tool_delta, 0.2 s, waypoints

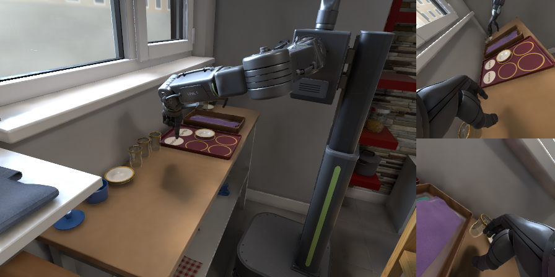R 85 433 1379, -20 98 8, -84 -21 50, 48, tips 13 9 104, 18 70 105, 4 70 105, -10 71 102, -23 70 92. L -92 363 801, 0 100 0, 18 0 -98, 21, tips 13 -16 105, 13 -63 106, 5 -37 63, -8 -34 55, -18 -33 50. Base. Camera 514, 2 43 90, 100 -5 0

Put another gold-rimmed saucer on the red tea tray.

R452531516490495509491t500504500i500495500m500495500r500495500l500495500 L499500500500500502501t500500500i500500500m500500499l500500500 B500500500
